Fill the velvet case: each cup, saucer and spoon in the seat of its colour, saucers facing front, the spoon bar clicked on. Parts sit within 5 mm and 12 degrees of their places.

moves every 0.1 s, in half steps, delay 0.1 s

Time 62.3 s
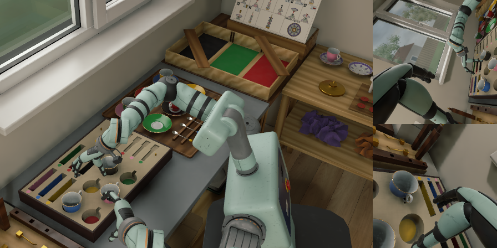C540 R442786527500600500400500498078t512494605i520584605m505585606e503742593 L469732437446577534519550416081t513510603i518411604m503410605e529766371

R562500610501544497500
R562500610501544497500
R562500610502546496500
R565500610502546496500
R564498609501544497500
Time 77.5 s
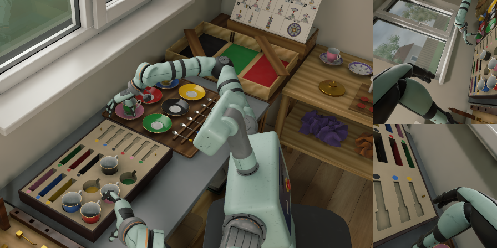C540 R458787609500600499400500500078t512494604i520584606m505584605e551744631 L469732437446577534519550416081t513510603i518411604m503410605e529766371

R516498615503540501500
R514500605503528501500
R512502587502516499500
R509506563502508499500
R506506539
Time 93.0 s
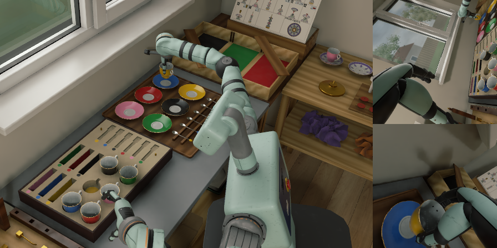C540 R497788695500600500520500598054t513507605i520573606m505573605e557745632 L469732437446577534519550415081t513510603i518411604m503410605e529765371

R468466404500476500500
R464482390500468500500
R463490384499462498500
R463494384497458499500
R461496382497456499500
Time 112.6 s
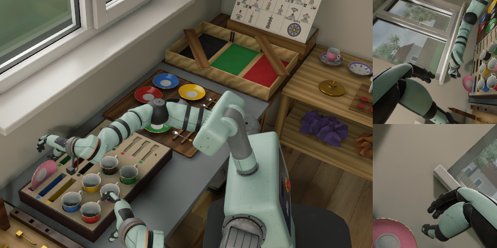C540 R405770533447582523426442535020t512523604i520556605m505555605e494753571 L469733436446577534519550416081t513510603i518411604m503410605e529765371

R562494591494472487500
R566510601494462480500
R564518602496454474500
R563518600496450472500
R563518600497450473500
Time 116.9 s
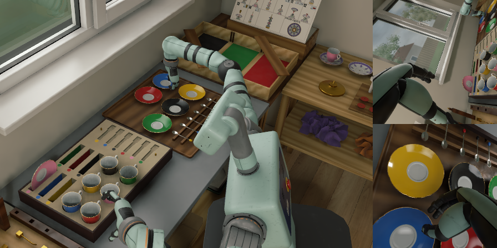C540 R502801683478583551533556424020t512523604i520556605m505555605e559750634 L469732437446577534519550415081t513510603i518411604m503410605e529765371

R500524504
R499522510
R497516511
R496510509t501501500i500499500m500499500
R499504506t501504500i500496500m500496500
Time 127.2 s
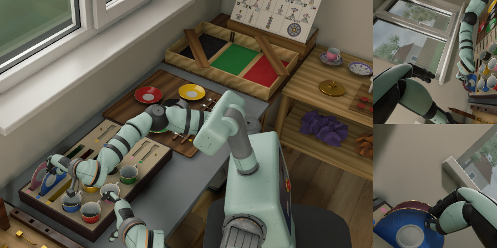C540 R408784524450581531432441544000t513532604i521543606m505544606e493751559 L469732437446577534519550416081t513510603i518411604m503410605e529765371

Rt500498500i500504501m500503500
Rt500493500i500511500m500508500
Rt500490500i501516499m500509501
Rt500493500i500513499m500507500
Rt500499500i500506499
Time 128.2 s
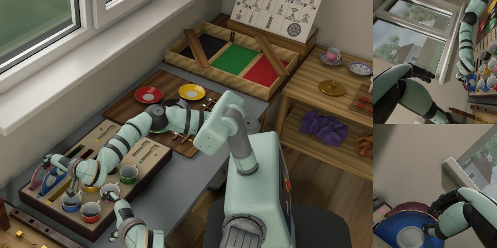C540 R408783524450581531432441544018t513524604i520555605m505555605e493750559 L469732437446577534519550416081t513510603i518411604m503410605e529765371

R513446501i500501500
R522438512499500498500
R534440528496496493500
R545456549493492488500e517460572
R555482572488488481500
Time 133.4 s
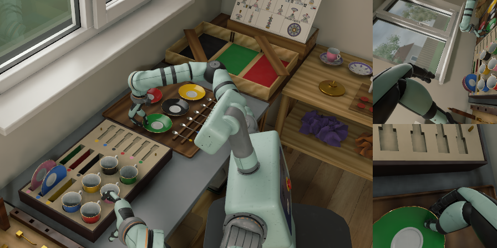C540 R478810620556583506418556491000t513532605i520545606m506545605e545749631 L469732437446577534519550416081t513510603i518411604m503410605e530765371

R502494499t503525488i497490495m498488494
R502480499t503523489
R502466499i497489495
R502456499m496488493
R501452497
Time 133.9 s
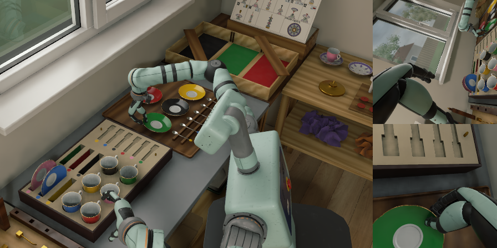C540 R478805620556583506418556491000t513535604i519545605m508544605e545748631 L469732437446577534519550415081t513510603i518411604m503410605e530765371

R494444494
R487438487499502503500
R472430470499506513500
R456424457499512524500
R444434445501518535500
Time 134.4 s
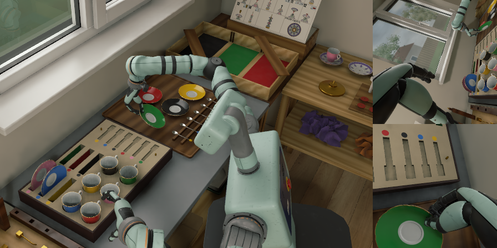C540 R473789615550587503414550494000t514534604i520544605m507543604e544745629 L469732437446577534519550415081t513510603i518411604m503410605e530765371

R436446436500522545500
R431454432500524549500e485490491
R431458432503524550500
R432460429506524551500i498491496m497490495
R432460429508526550500
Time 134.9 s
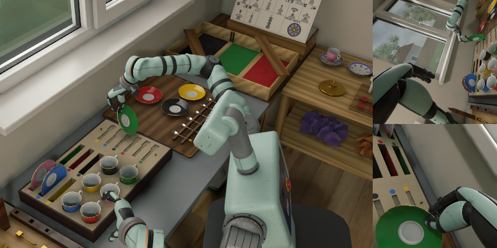C540 R453776597510600498402510514000t514534604i520544605m507543604e540741627 L469732437446577534519550415081t513510603i518411604m503410605e530765371

R431462428510526550500
R431462428515524550500
R430464426516524549500
R430466426518524548500
R431472428519522545500
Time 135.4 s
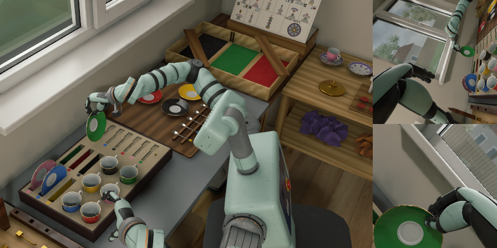C540 R432766577466593513414464535000t514534604i521544604m507543605e524741617 L469732437446577534519550415081t513510603i518411604m503410605e530765371

R433482431517520539500e418514419
R446506444514514529500e437516431
R464530461509508518500
R482538483505504508500
R495536496503502505500
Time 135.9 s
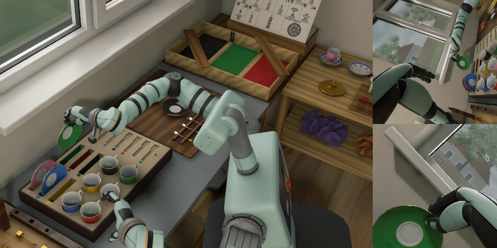C540 R417767563447580529431439540000t514534604i521544604m507543605e506744600 L469733436446577534519550416081t513510603i518411604m503410605e530765371

R502520499
hold
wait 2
Rt503524488
hold
R503498505
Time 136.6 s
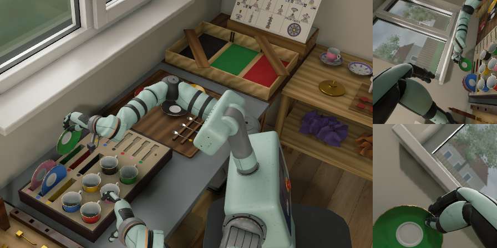C540 R416771562446578530433438540000t514534604i521544605m507543605e505748598 L469732437446577534519550416081t513510603i518411604m503410605e530765371

hold
hold
R504496502
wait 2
R502502503497498495500
R503506505495496492500
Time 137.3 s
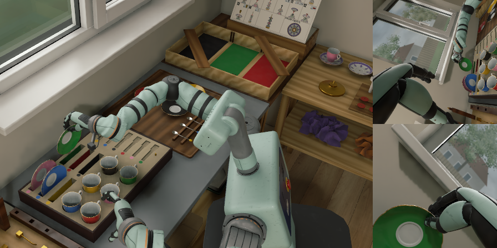C540 R417771563446578530433438540000t514534604i521544605m507543605e505748599 L469732437446577534519550416081t513510603i518411604m503410605e530765371

R504508507495494492500
R504510507495494492500
R507516503
R509520499
R514520496
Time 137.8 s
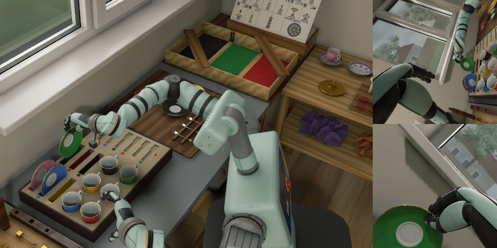C540 R417775564450583524427445540000t514534604i521544605m507543605e506748601 L469732437446577534519550416081t513510603i518411604m503410605e530765371

R519516493
R520514490
R518514491499500498500
R512514497e496506498
R507514500e496506498
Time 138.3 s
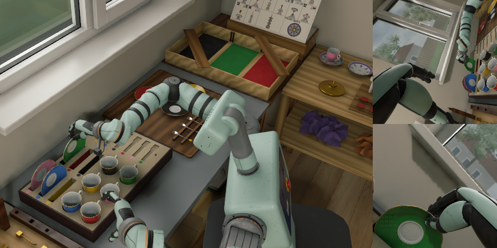C540 R421780562451583524427445540000t514534604i521544604m507543605e506751602 L469732437446577534519550416081t513510603i518411604m503410605e530765371

R503512501e498504497
R499508503
R496506505
R491508508
R489504509
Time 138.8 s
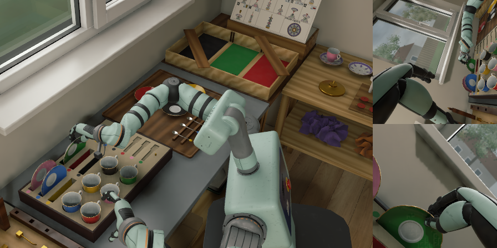C540 R421784562451584524426445540000t514534604i521544604m507543605e506752601 L469732437446577534519550416081t513510603i518411604m503410605e530765371

R493504507
R496504505
hold
hold
hold
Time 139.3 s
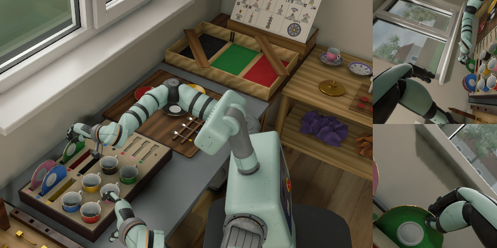C540 R419785563451584524426445540000t514534604i521544605m507543605e505752601 L469732437446577534519550416081t513510603i518411604m503410605e530765371

R501498502
hold
hold
hold
R503496501
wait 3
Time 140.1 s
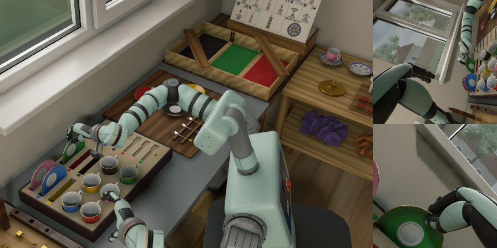C540 R418785563451584524426445540000t514534604i521544605m507543605e505752601 L469732437446577534519550416081t513510603i518411604m503410605e530765371

hold
Rt502513495i498496498m498494497
Rt500501500i500499500m500499500
Rt500499500i500501500m500501500
Rt500499500i501502500m500502500
Rt500499499m500502499
Rt500498500i500503500m500503500
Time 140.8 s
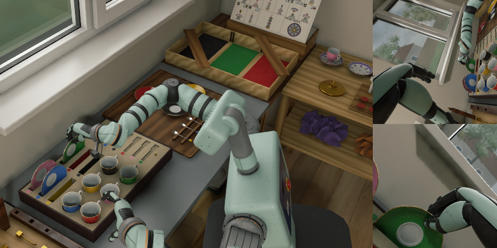C540 R418784563451584524426445540001t514532605i521546605m507545605e505752601 L469732437446577534519550416081t513510603i518411604m503410605e530765371

Rt500491499i500509500m501511499
Rt499492500i499508500m499509500
Rt499494500i499505501
Rt499498500i499502501m498502501
R504490502
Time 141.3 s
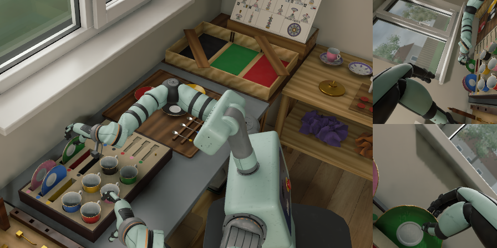C540 R418784563451584524426445540017t513524604i521554605m507554604e505752601 L469732437446577534519550416081t513510603i518411604m503410605e530765371

R507478503
R511458503t500499500i500501500m500501500
R515440502500498500500m500501500
R525434517498494497500
R536434539496488493500
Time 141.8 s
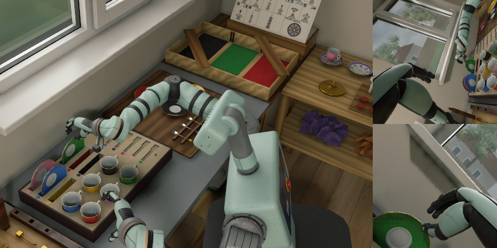C540 R420776563451584524426445539019t513524604i520555606m506556605e507749602 L469732437446577534519550416081t513510603i518411604m503410605e530765371

R548450565493478485500e570468567
R554474586492464476500e596476581
R556490597491456470500
R556498600491452468500
R555500598496452467500
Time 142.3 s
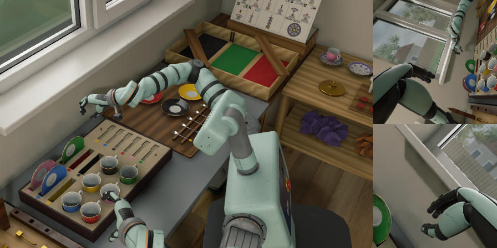C540 R432767581462592508410461520020t513523604i520556606m506556605e528742621 L469732437446577534519550416081t513510603i518411604m503410605e530766371

R552500597498452466500
R551500596500450467500
R552502595503450467500
R554502594506450468500
R553504592510450468500
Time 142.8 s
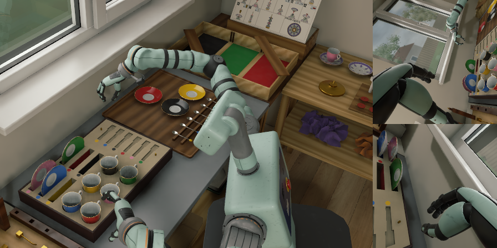C540 R447768607491600497403491476020t513523604i520556606m506556605e544742628 L469732437446577534519550416081t513510603i518411604m503410605e530765371

R553504592514450470500
R555506591517450470500
R555506588520452471500
R555506588523452473500
R553516585527450476500
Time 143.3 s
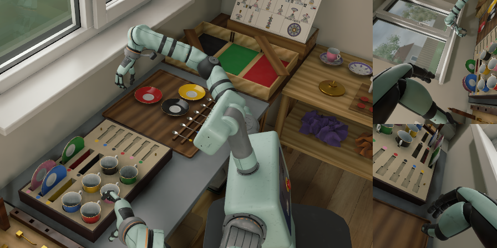C540 R462770633516598513426520436020t513523604i520556606m506556605e538743626 L469732437446577534519550416081t513510603i518411604m503410605e530765371

R551532577528452477500e478506491
R544554562528456480500e494512502
R532574544525460484500
R520590525521466489500
R511596510516474492500
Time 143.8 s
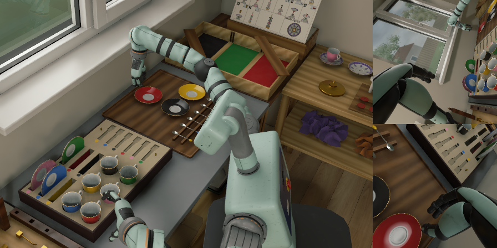C540 R474781652520588544464548420020t513523604i520556606m506556605e536745626 L469732437446577534519550416081t513510603i518411604m503410605e530765371

R506584501510484496500
R504560500504494500500
R503532498
R503510498
hold
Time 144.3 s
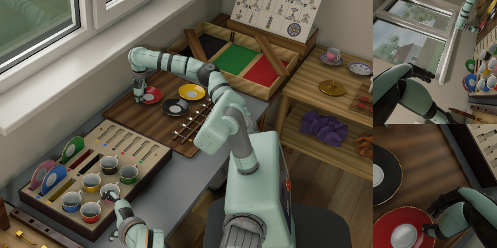C540 R475801654517583553476556421020t513523604i520556606m506556605e540752629 L469732437446577534519550415081t513510603i518411604m503410605e530765371

hold
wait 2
R501496497
R500496496
hold
hold
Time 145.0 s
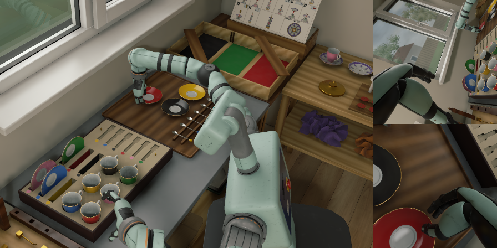C540 R474801654516583553476556421020t513523604i520556606m506556605e540752629 L469732437446577534519550415081t513510603i518411604m503410605e530765371

hold
R503510501
R504524502
R506526506
R506522510
R506516513
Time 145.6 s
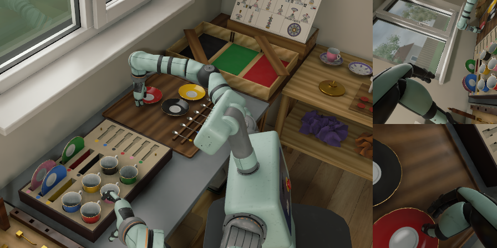C540 R475806655517583553476556421020t513523604i520556606m506556605e540754629 L469732437446577534519550415081t513510603i518411604m503410605e530765371

R506510513t500502500i500496500m500497500
R503504505t500505500i500494500m500495500
R503502498i500494500m500495500
R501500494t500504500i500494500m500495500
R501500494t500504500i500494499m500495500
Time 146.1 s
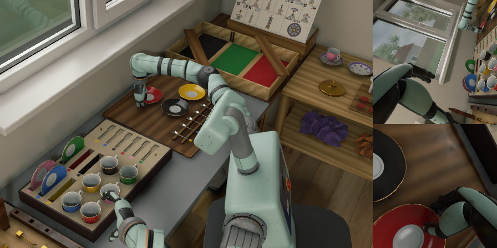C540 R475809657516583553476556421012t513527604i520551606m506551605e540755630 L469732437446577534519550416081t513510603i518411604m503410605e530765371

R500500496t500504500i500494499m500495500
R501500497t500504500i500494500m500495500
Rt500504500m500495500
Rt500501500i499499500m499500500
Rt501510496i498496497m499497498
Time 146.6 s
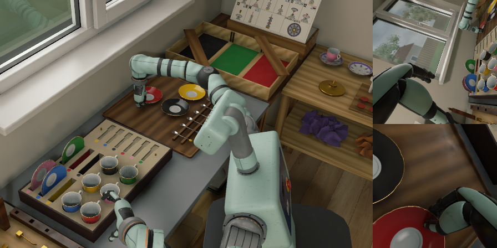C540 R475810656516583553476556421002t513530605i521544606m506544605e540756630 L469732437446577534519550416081t513510603i518411604m503410605e530765371

Rt502520492i497492496m499494496
Rt503525488i497489494m499491494
Rt503522490
R503494498i497489495m500490495
R503480498m501490495
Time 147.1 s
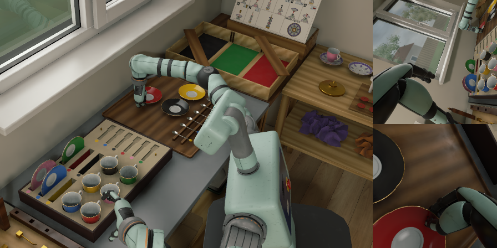C540 R475810656517583553476556421000t513534604i520544605m503543604e540756630 L469732437446577534519550415081t513510603i518411604m503410605e530765371

R502462499
R502452499
R502446499
R502436499
R501422497498504501500
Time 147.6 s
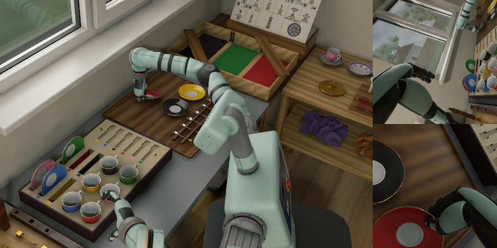C540 R475800656516583553476556420000t513533604i520543605m506542604e540752629 L469732437446577534519550415081t513510603i518411604m503410605e530765371

R494406487492514503500
R488400474484524505500
R478412457479534508500
R469432439475542513500e479472485
R463454426473546517500e498484494
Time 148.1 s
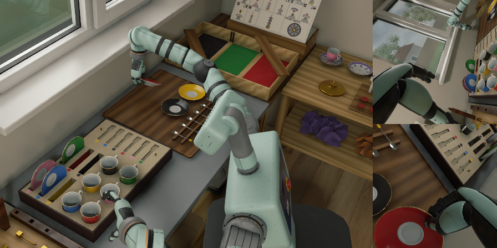C540 R472777650521589540460545420000t513533604i520543605m506542604e535745625 L469732437446577534519550415081t513510603i518411604m503410605e530765371

R459470420475548520500e514494503
R458480415475548525500e525500513
R457482413477548527500e533502515
R459482412478548528500e536498513
R461482411481548531500
